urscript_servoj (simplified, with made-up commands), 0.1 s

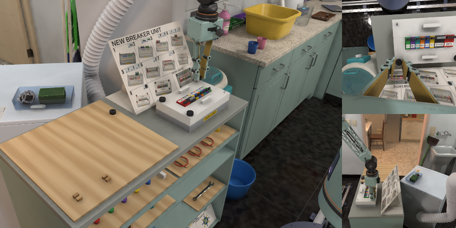R joints -3 37 110 0 33 -166, 747 37 940, 0 0 -100, 19 98 0, 24. Torso joints 126. Base. Camera 84 1038 1511, 52 -65 -55, -75 -65 6
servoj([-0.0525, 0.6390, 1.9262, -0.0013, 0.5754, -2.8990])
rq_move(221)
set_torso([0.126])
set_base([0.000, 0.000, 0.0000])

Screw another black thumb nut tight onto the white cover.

servoj([-0.0532, 0.6474, 1.9294, -0.0016, 0.5620, -2.8971])
rq_move(235)
